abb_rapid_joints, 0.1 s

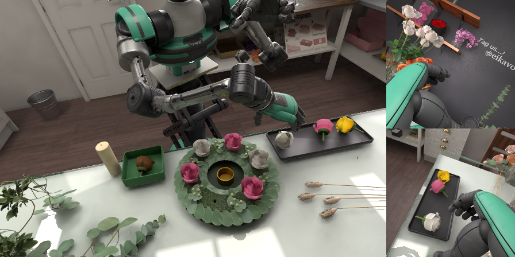R joints 71 20 -38 71 81 -88 -16, 573 -48 999, -28 18 -94, 53 85 1, 73, tips 15 3 124, 21 91 125, 4 91 125, -13 91 122, -27 90 109. L joints 51 16 -38 134 -4 -67 106, 487 -40 1256, 54 -84 -9, -80 -47 -37, 96, tips 15 12 123, 21 -106 124, 4 -106 125, -13 -107 122, -28 -104 102. Torso joints 241. Camera 892 -459 1428, -68 34 -66, 54 83 -13
T_ROB_R: MoveAbsJ [70.5,20.5,-38.3,71.0,80.7,-88.0,-16.1], vmax, fine, tool0;
T_ROB_R: g_MoveTo 73.3;
T_ROB_R: Set_thumb [15.0,2.8,124.1];
T_ROB_R: Set_index [21.1,91.0,125.4];
T_ROB_R: Set_middle [3.7,91.1,125.0];
T_ROB_R: Set_ring [-12.9,91.4,121.6];
T_ROB_R: Set_little [-26.8,89.6,109.0];
T_ROB_L: MoveAbsJ [51.3,16.5,-37.7,133.8,-3.6,-67.1,106.2], vmax, fine, tool0;
T_ROB_L: g_MoveTo 96.0;
T_ROB_L: Set_thumb [15.0,12.0,123.1];
T_ROB_L: Set_index [21.1,-105.6,124.2];
T_ROB_L: Set_middle [4.0,-106.2,125.3];
T_ROB_L: Set_ring [-12.6,-106.9,121.5];
T_ROB_L: Set_little [-28.1,-104.4,102.2];
Set_torso [241.4];

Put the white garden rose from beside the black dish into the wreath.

T_ROB_R: MoveAbsJ [74.5,12.2,-39.2,55.6,80.9,-86.1,-20.5], vmax, fine, tool0;
T_ROB_R: g_MoveTo 73.1;
T_ROB_R: Set_thumb [15.1,3.4,124.1];
T_ROB_R: Set_index [21.0,90.4,125.4];
T_ROB_R: Set_middle [3.8,90.4,125.0];
T_ROB_R: Set_ring [-12.8,90.8,121.5];
T_ROB_R: Set_little [-27.8,92.8,108.4];
